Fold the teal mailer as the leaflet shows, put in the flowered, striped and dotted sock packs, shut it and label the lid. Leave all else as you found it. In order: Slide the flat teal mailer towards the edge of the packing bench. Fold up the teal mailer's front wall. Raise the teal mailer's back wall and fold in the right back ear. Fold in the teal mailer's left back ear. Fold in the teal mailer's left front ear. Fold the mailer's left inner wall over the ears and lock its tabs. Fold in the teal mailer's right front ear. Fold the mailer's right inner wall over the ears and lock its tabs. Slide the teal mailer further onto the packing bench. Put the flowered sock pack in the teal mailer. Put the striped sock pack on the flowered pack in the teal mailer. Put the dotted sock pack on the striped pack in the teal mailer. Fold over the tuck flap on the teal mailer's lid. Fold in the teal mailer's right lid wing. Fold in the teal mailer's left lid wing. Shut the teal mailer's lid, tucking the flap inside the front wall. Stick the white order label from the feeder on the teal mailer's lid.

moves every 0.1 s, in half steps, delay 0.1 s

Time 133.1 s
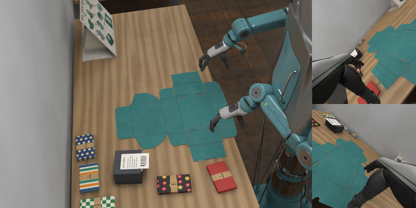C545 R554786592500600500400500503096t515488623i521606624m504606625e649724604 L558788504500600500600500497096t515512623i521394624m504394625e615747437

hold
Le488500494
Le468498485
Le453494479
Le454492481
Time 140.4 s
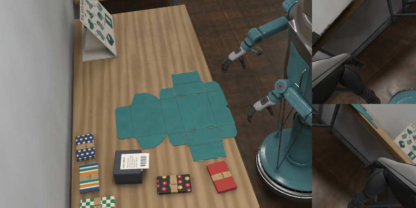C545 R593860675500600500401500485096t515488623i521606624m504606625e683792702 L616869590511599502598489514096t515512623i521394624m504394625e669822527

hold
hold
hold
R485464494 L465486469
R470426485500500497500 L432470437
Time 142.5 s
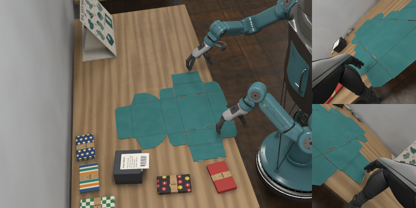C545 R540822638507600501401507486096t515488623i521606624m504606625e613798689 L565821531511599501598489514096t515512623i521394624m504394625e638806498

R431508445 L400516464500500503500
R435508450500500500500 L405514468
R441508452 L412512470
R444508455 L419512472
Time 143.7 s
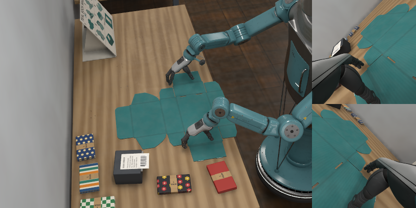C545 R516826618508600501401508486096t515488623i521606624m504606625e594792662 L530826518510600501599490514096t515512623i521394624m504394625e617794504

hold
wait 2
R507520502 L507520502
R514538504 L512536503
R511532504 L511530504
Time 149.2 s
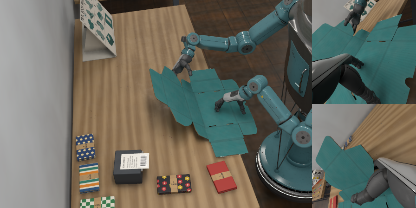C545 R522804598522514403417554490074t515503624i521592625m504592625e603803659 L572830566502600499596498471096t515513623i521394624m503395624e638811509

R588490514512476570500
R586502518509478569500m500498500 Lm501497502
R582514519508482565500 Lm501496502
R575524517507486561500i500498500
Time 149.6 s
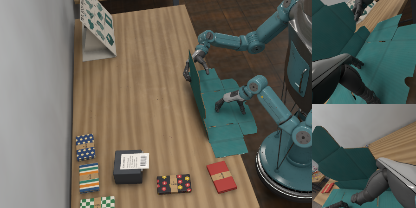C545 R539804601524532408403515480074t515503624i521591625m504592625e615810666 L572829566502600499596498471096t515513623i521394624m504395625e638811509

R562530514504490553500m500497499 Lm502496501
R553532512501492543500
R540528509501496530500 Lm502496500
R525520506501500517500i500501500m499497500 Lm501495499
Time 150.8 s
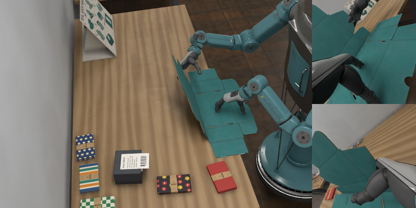C545 R522805598523512403418556488072t515503624i521590625m504589625e601801660 L572830565502600499596498471096t515512623i521394624m504394625e638811509

R436528545490522449500
R469514599497510480500
R485504629
R489502624 Lm501494500
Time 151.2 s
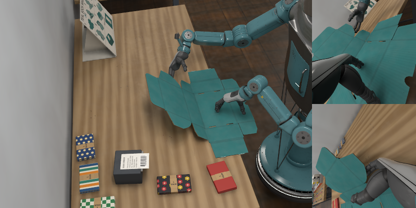C545 R513808614515503401433574492073t515503624i521590625m504590625e595794665 L572830565502600499596498471096t515512623i521394624m504394625e638811509

R494500579
R498502530
hold
hold
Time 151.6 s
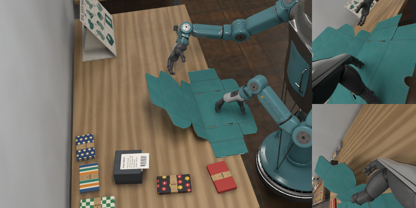C545 R512807624515503401432573492073t515503624i521590625m504590625e595792669 L572830565502600499596498471096t515512623i521394624m504394625e638811509

hold
Lm501495501
R495504497
hold
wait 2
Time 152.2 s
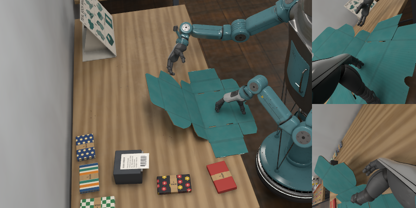C545 R512808624515503401432573492073t515503624i521590625m504590625e595791669 L572829565502600499596498471096t515512623i521394624m504394626e638811509

R526498510505502522500 L497510500498510491500t500497501i500503501m500499500
R556496519509502544500 L494500499498522491500t500492501i500508501m500507499
R578494525510502554500 L492490499499528493500t500489501i500511501m500512499
R594490528511502565500 L483482498500532497500t500488501i500513500
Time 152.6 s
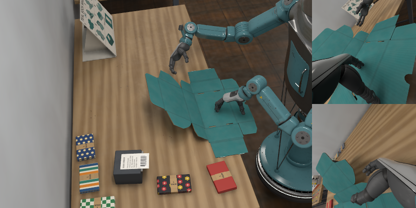C545 R519808626513511401419559496073t515503624i521590625m504590625e608803674 L571829565504600498592496462093t516507624i521400626m504397625e635809507

R609492528511502575500 L474478493502536499500t500488500i500511500m500512500
R618500523511502581500e651566497 L465484492503540500500t500488500i500511500m500513501
R619508518512504582500e652554473 L461494490501542502500t500489500i500505500m500512501
R620514512512504582500e648540459 L460502488501542502500t500495500i500505500m500505500
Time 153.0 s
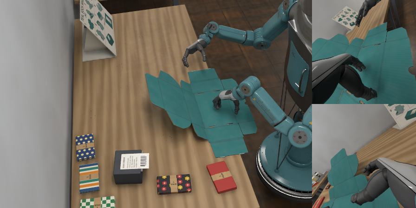C545 R541807631501523403400510501073t515503624i521590625m504590625e638816675 L565825564504600498579496439063t516493625i521415626m504413625e629804504

R621518511515502583500e643522461 L461502490501540502500t500496500i500504500m500504500
R621522511515502583500e635504474 L460504491501538502500i500503500
R619524508512504582500e623490484 L461504493501538502500t500486498i500509499m500506499
R614530496512504582500e603484479 L465508492503538500500t500499500i500502500m500501500
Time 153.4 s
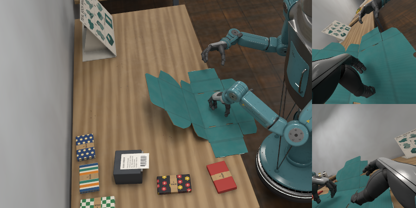C545 R562810633485529405409459502073t515503624i521590625m504590625e660819669 L558826562502600498561497421054t516488625i521419625m504418626e624800503

R610538481512504582500e583482475 L470512491502536503500i500499500
R603548462512502582500e558486477 L479520493501532502500
R593556449514502581500e533492481 L489526499501530502500i500498500
R586558441515504583500e514500469 L494528499501526502500
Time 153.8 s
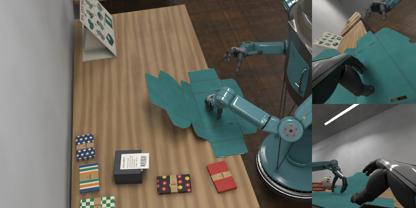C545 R586819628465522409453412497073t515503624i521590625m504590625e680815664 L552829561501600499536499407051t515486624i521420625m504420625e618795505

R576554435514504578500e498506468 L499524498501522502500
R527536412507502551500e478512479 Lt498500500
R472516392e459518484 L502524496499506498500t496500500
R444504381e447520468 Lt495500500m500498500
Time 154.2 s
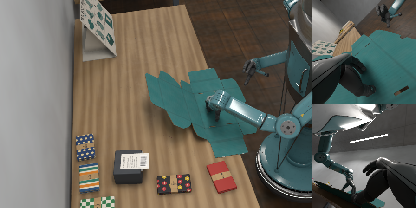C545 R596827613455510411495400491073t515503624i521590625m504590625e677817658 L551830561500600500524500403052t519487624i521420625m504421625e616793506

R442498385503498498500e449518464 L502524496t494499500
R461480422511500494500e479508486 Lt493499500
R479462461522500485500 Lt492499500
R481448482530502471500
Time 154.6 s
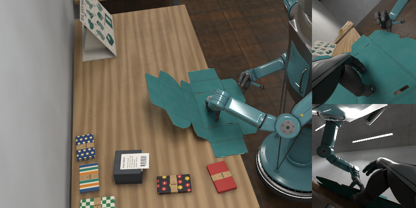C545 R587825594456515412493401486073t515503624i521590625m504590625e672819655 L551830561500600500524500403052t519487624i521419625m504420625e616793506

R472444481536504461500 Lt491499500i501501501
R469454484529504462500t500502500 Lm500498501
R468468489517506466500t500504500 Lt493499500
R470480491511506468500 Li501500500m500500501
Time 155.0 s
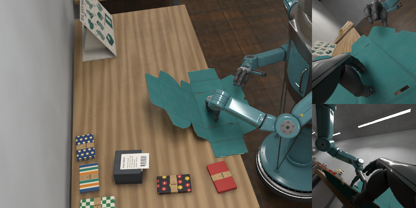C545 R582817591462545419469411466076t515499624i521590625m504590625e668817671 L551830561500600500524500403052t514487624i521420626m504419625e616793506

R471482490509504470500t499505501e433488566 Lt496499500
R471480490509502473500t499505501e442494533
R464480490507504467500e464512475 Lt498499500
R443486489506510447500t499506501 Lt499499500i501499500
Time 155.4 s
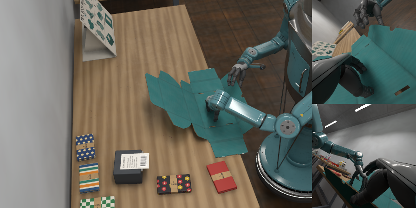C545 R578813589471557423451422461075t515500624i521590625m504590625e657816677 L551830561500600500523500403052t512487624i521420625m504419625e616793506

R424492491502518429500t500507501e444530401 Lt500499500
R413502493499520424500e415514435 Lm501500500
R413514493495518433500t500508500e400498474 Lt501499500i500499500
R421522494495516448500t499509500e416492485 Lt501499500m500501500
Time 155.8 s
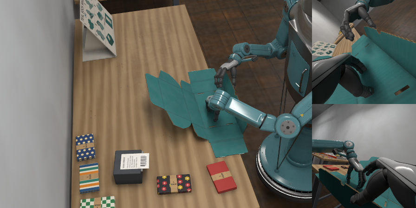C545 R564812587492566426417454468075t515500624i521590625m504590625e642820664 L551830561499600500523500403052t512487624i522420625m504419625e616793506

R432528495497514461500e436490487 Lt501499500m500501500
R447530494500510474500e452488497 Lt502499500i499499500
R458530495499506483500t499508500e466490502
R475522497500504490500t499507500 Lt503499500
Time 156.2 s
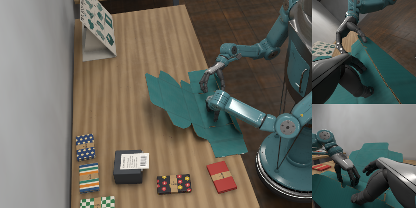C545 R552816586502566425406476476072t515503624i521590625m504590625e630817663 L551830561500600500523500403052t513487624i522420625m504419625e616793506

R489512499t499507501 L502524496499498498500m500502500
Lt504499501
hold
Lt505498501i499500501
